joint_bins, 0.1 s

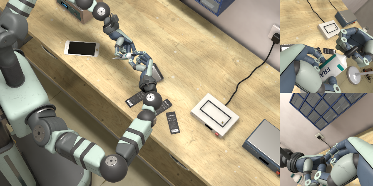R joints 137 65 41 111 -19 -32 26, 471 -122 318, -32 95 7, 93 33 -15, 3, tips 15 27 91, 16 47 92, 5 37 62, -8 34 55. L joints 123 28 77 100 26 -25 39, 454 -103 278, -44 -85 -29, -80 22 56, 19, tips 13 -17 91, 15 -58 91, 5 -38 53, -8 -36 46. Torso joints 616. Camera -31 -900 1794, 26 38 -89, 85 -52 3

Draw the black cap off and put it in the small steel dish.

128 128 128 128 128 128 128 0 129 131 126 129 126 127 128 128 127 128 128 126 128 128 128 128 128 128 128 11 128 128 128 128 128 128 128 128 128 128 128 128 128
